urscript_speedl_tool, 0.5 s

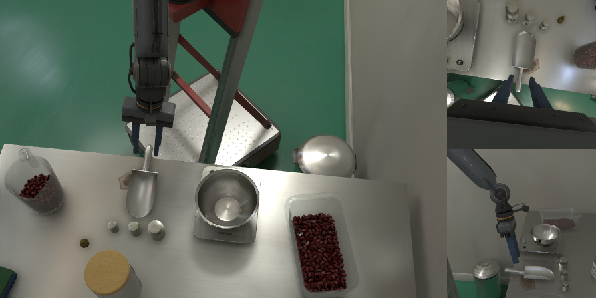R -229 1110 646, -18 96 -22, -98 -17 6, 44. Camera 1205, -1 86 50, 100 1 0

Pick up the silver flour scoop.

speedl(in_tool([0.003, -0.005, 0.103, 0.02, -0.03, 0.03]), a=5)
rq_move(166)
